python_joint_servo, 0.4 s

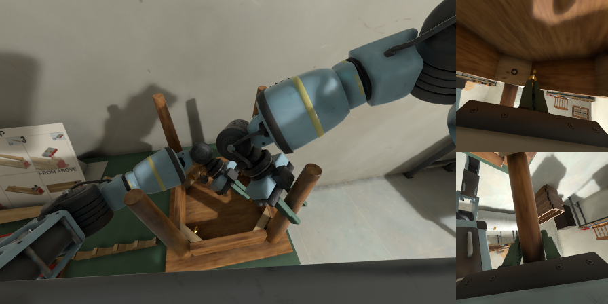R joints 136 10 -126 109 -48 100 28, 307 -164 258, -48 -63 -61, 79 -61 0, 36. L joints 77 16 -74 78 108 -66 -76, 424 -77 104, -41 -71 -58, 86 -50 1, 3. Torso joints 443. Base. Camera 172 -4 613, 66 -3 -75, -5 -100 0
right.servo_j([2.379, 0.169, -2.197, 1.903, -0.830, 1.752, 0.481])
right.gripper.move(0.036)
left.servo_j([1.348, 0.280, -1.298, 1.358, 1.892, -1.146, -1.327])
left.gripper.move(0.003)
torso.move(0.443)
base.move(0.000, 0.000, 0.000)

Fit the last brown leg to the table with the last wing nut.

right.servo_j([2.370, 0.146, -2.188, 1.860, -0.824, 1.769, 0.470])
right.gripper.move(0.027)
left.servo_j([1.348, 0.281, -1.298, 1.360, 1.891, -1.145, -1.327])
left.gripper.move(0.000)
